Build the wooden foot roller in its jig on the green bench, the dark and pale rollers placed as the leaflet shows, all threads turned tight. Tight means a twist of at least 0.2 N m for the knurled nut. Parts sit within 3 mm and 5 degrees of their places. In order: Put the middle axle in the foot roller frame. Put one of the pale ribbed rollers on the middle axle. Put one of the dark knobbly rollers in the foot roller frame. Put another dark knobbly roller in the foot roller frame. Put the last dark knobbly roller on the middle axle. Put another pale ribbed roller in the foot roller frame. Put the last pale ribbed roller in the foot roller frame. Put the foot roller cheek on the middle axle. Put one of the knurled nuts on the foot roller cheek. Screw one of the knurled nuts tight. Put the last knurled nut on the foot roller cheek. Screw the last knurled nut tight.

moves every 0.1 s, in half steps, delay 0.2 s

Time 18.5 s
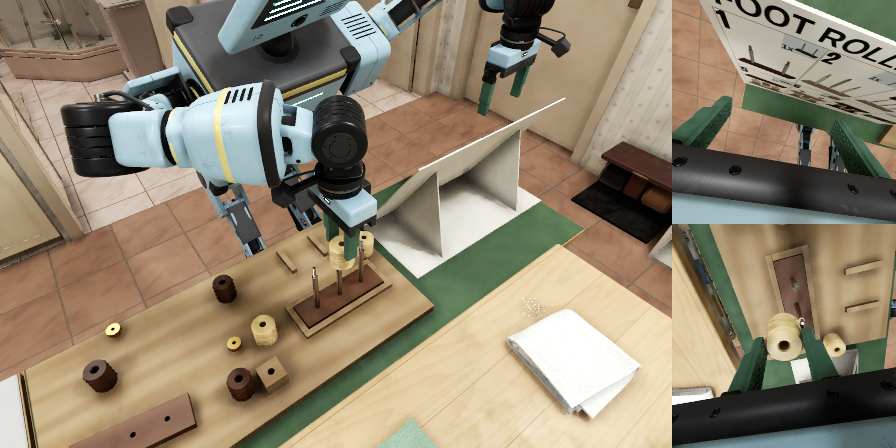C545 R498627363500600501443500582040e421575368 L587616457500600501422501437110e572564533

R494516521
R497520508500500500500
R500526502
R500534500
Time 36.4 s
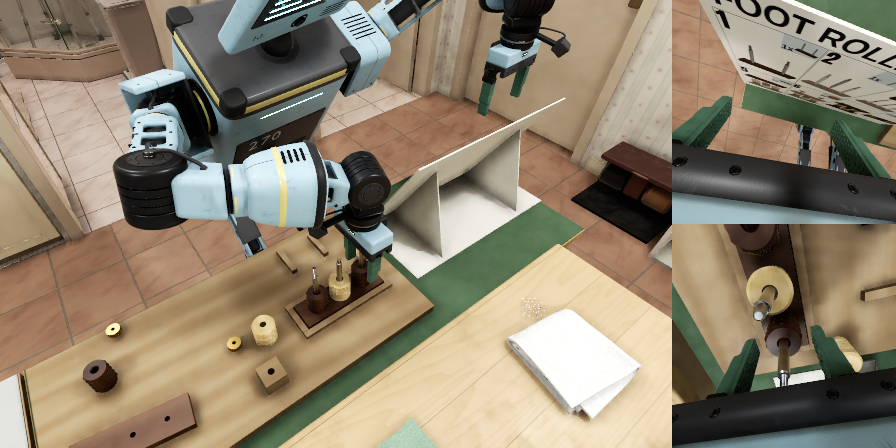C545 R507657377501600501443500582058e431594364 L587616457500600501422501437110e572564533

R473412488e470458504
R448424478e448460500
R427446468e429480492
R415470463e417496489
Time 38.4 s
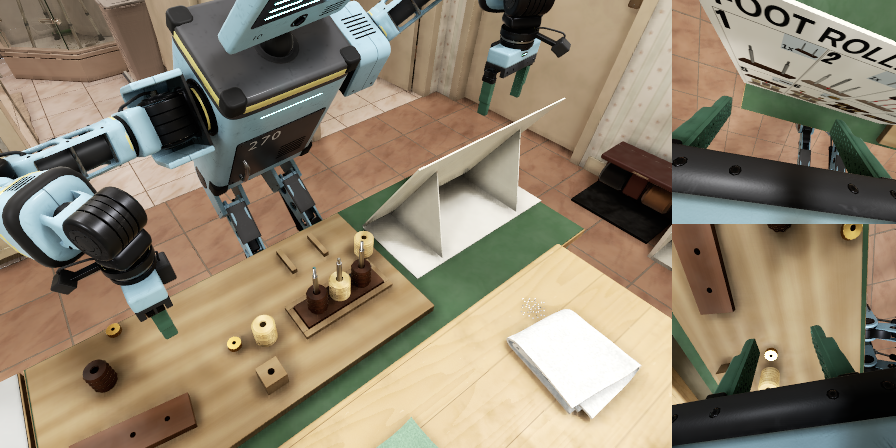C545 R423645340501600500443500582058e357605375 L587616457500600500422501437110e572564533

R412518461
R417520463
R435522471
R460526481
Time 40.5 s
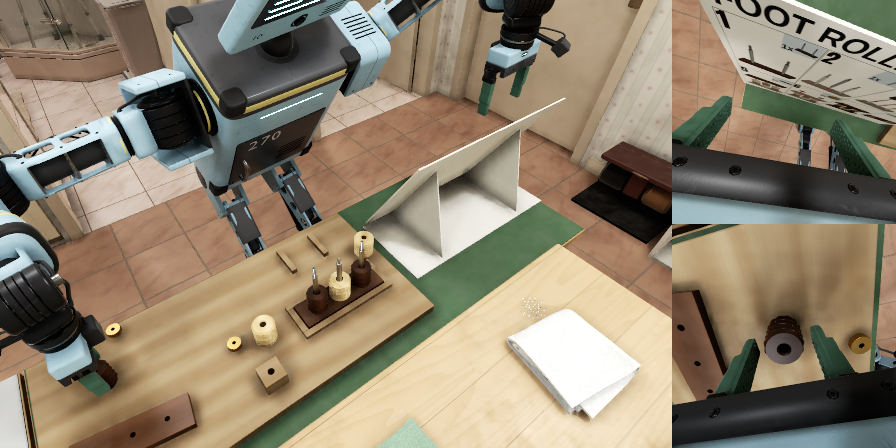C545 R395664328500600500443500582052e345613386 L587616457500600501422501437110e572564533

hold
hold
R502476502
R506452503
R525434510
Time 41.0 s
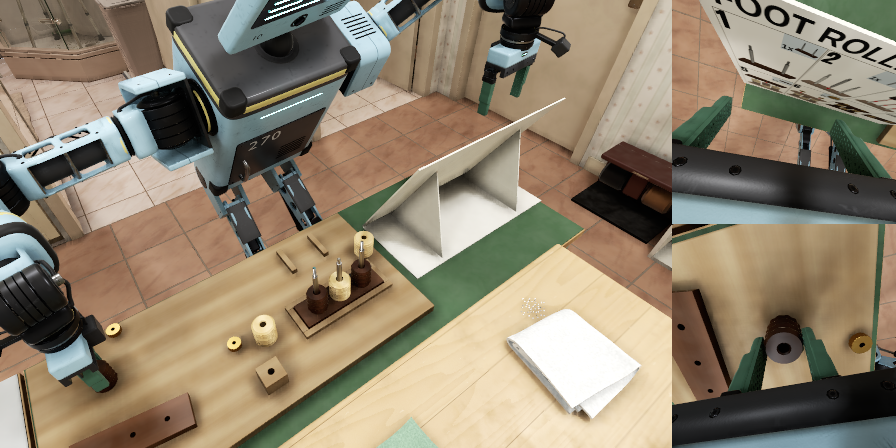C545 R395664328500600500443500582040e345613386 L587616457500600501422501437110e572564533

R548428518
R568438526
R581454533
R585466537
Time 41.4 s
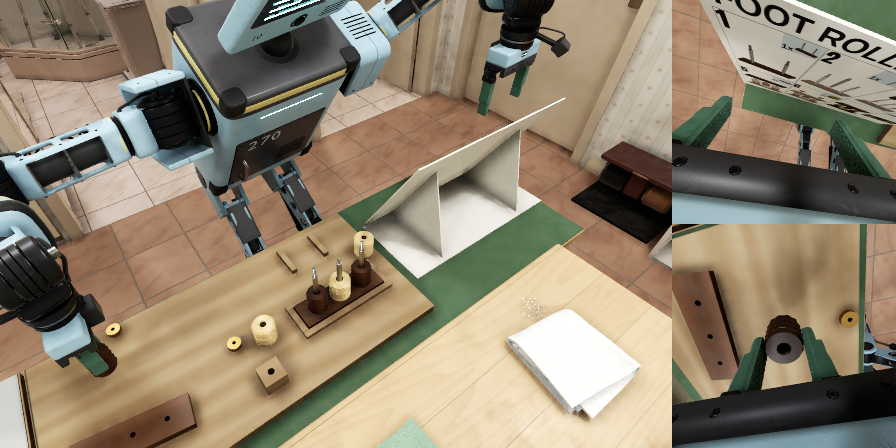C545 R401651330500600499443500582040e347611384 L587616457500600501422501437110e572564533

R587474537
R589478537e547472468
R591478537e553470465
R589476537e557470467
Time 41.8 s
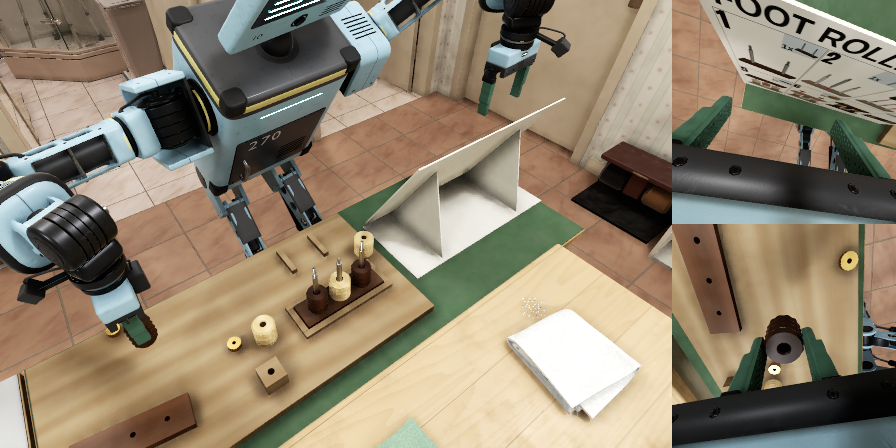C545 R419643338500600500443500582040e355607377 L587616457500600501422501437110e572564533

R590478539e562470469
R589476537
R589478537
R589478537
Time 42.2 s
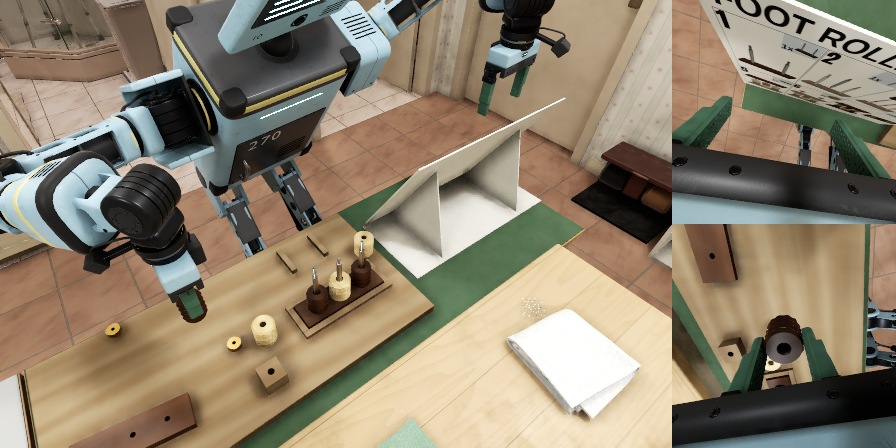C545 R439638346500600500443500582040e368600369 L587616457500600501422501437110e572564533

R591476537
R591476537e583468485
R589478537500500500500e584466491
R589478537
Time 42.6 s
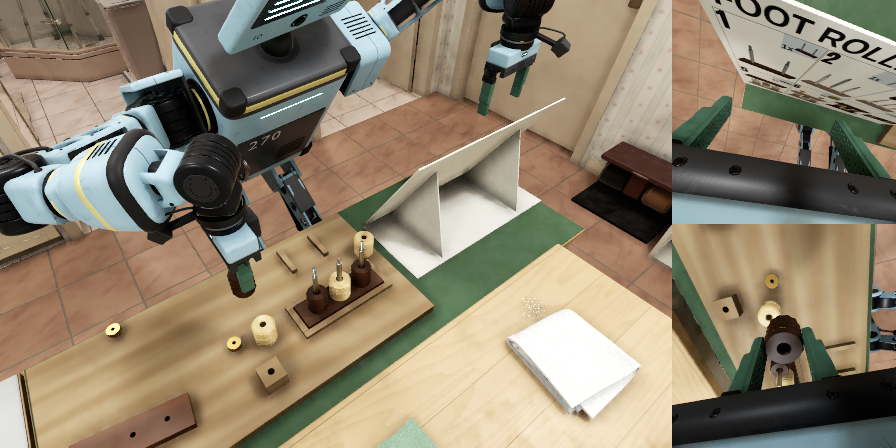C545 R460633354500600500443500582040e385594363 L587616457500600501422501437110e572564533

R589478537
R583480535
R575484532
R554500522
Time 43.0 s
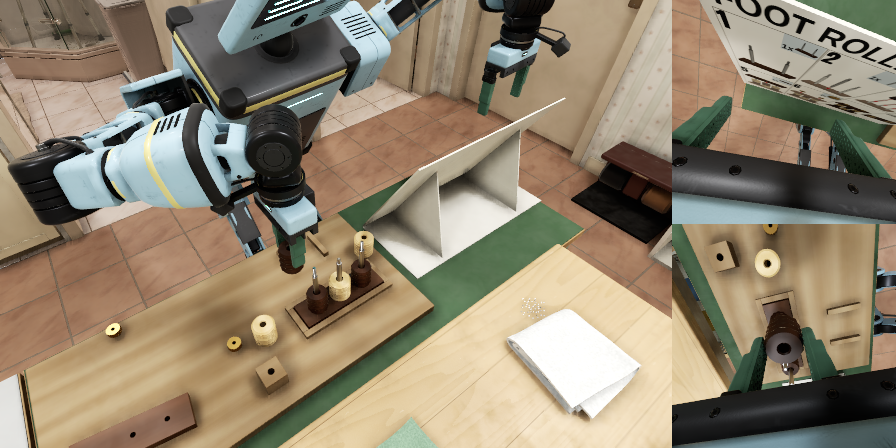C545 R480628362500600500443499582040e404588362 L587616457500600501422501437110e572564533

R531516513
R514514505
hold
hold
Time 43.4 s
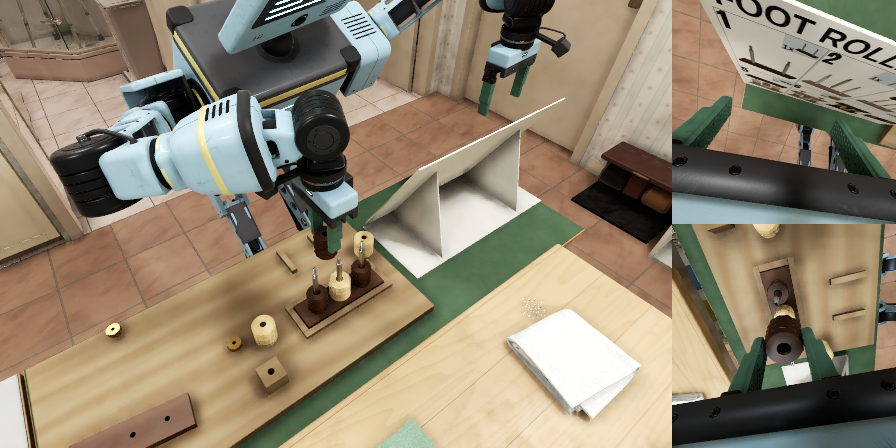C545 R492628367500600500443500582040e416586363 L587616457500600501422501437110e572564533

hold
R511514507
R521526514e520502502
R521524512
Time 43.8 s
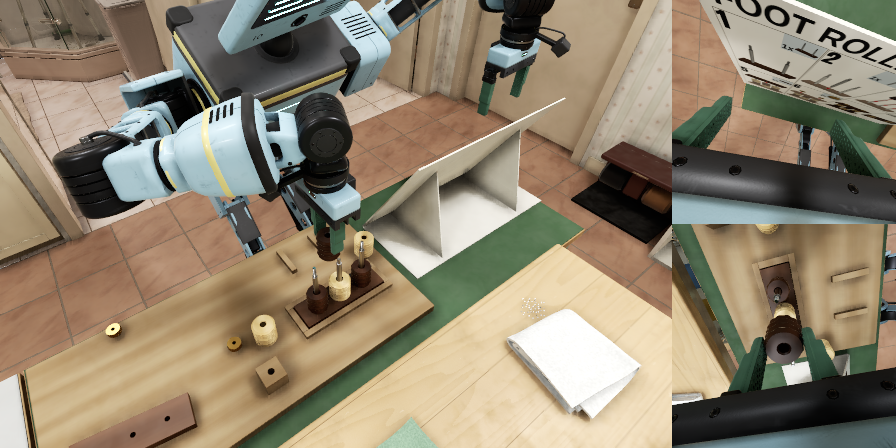C545 R493629367500600500443500582040e416587363 L587616457500600501422501437110e572564533

R515514507
R506518503
R500526500
R498536498
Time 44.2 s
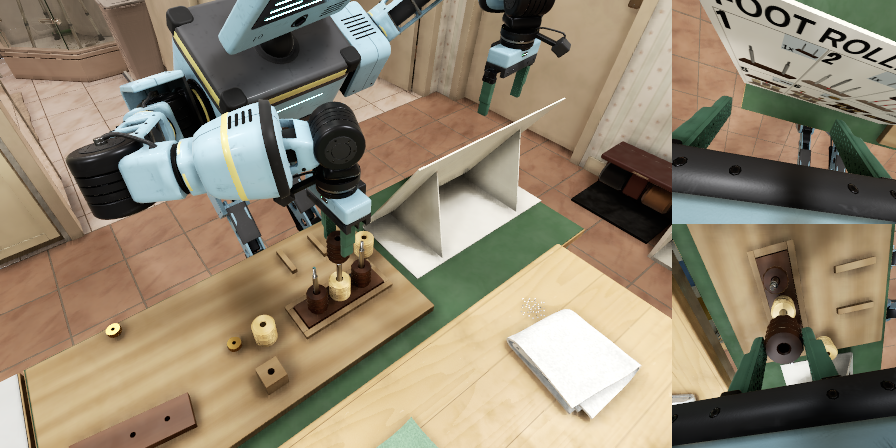C545 R497634370500600500443500582040e420587363 L587616457500600501422501437110e572564533

R500542500
R500546500
R500548500
R500538500
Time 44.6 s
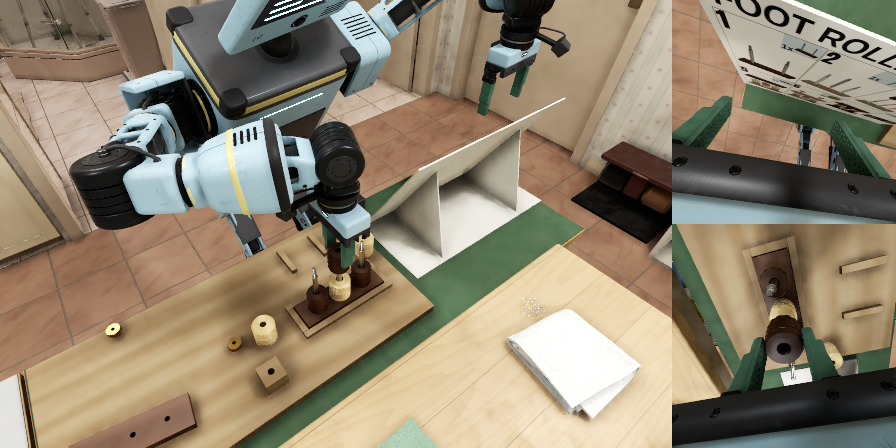C545 R497642370500600500443500582040e420591362 L587616457500600501422501437110e572564533

R500524500
R500510500
hold
R500500500
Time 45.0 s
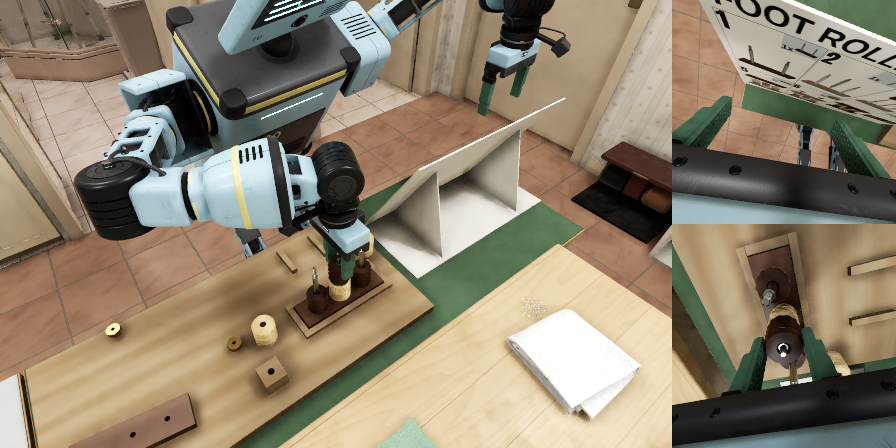C545 R497649370500600500443500582040e420595361 L587616457500600501422501437110e572564533

hold
R500500500500500500518
hold
hold
hold
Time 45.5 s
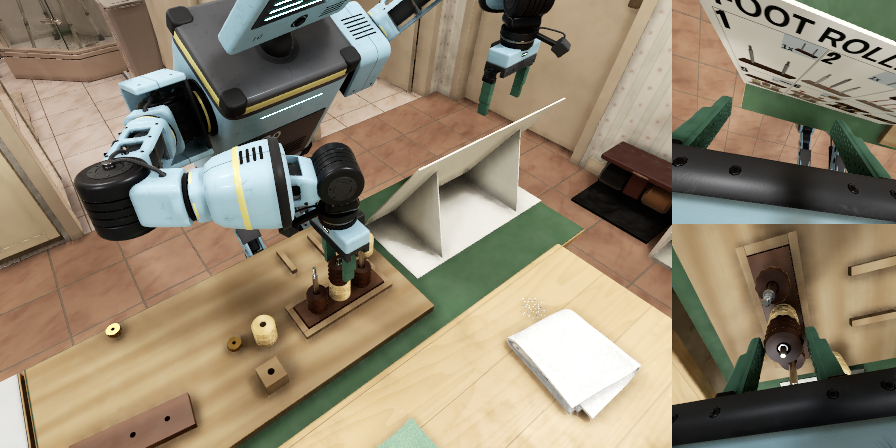C545 R497649370500600500443500582054e420595361 L587616457500600501422501437110e572564533

R500496500
R500478500
R500454502e501474506
R505432512500494500500e509460511
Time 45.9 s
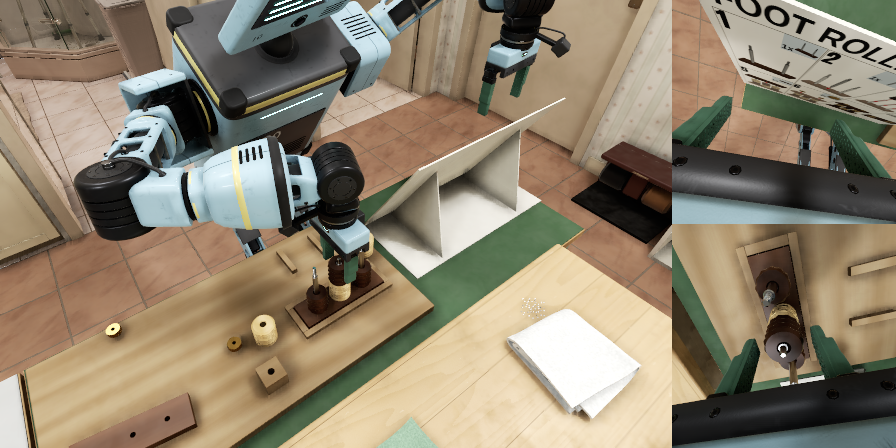C545 R497648370500600501443500582058e420595361 L587616457500600501422501437110e572564533

R510420523500488500500
R520436545500484500500
R530464566500480500500
R535500577500480502500
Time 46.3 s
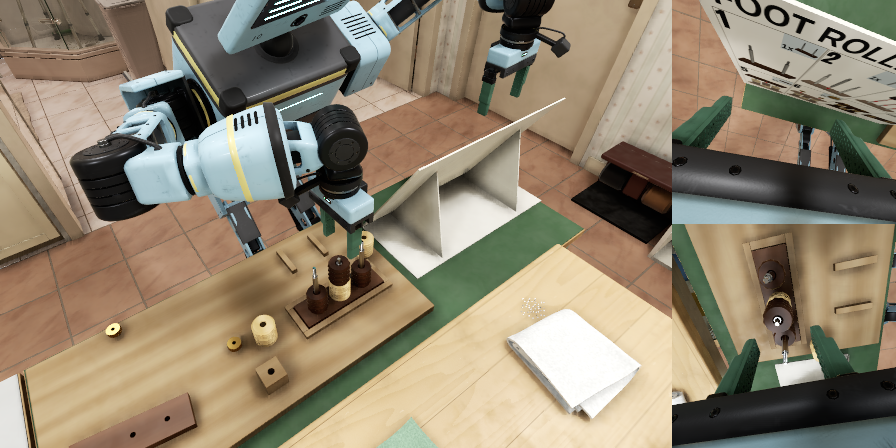C545 R498633373501600501438500578058e421588363 L587616457500600501422501437110e572564533

R535528579500480500500
R532550572500480500500
R527562562500480500500e543522508
R520568546502482500500e533524505
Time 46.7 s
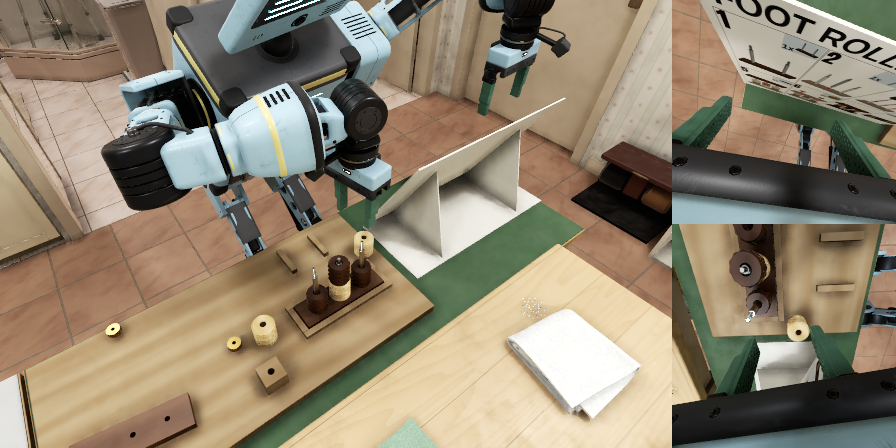C545 R506635390500600500426500568058e431586366 L587616457500600501422501437110e572564533

R513570533502484500500
R507558517
R502542506
R500522502
